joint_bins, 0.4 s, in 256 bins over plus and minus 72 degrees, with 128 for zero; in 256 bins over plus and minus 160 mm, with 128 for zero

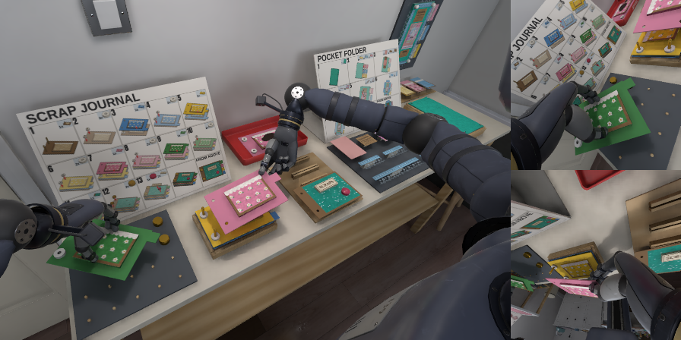R joints 73 36 -75 74 121 -91 99, 510 -80 117, -52 84 -14, -2 -18 -98, 0, tips 14 40 124, 24 51 125, 6 53 124, -10 42 56, -22 41 51. L joints 63 74 -64 112 82 -55 2, 509 300 94, 0 0 -100, -83 56 0, 57, tips 14 -11 125, 24 -81 126, 7 -85 125, -10 -43 56, -22 -41 51. Torso joints 603. Base. Camera 106 206 598, 61 -39 -69, -50 -86 6

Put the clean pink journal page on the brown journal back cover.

127 120 127 117 129 126 129 0 128 128 128 128 128 128 128 128 128 128 128 128 128 128 128 128 128 128 128 128 128 128 112 128 128 128 128 128 128 128 128 128 128 128 128 128 128 128 128 128 128 128
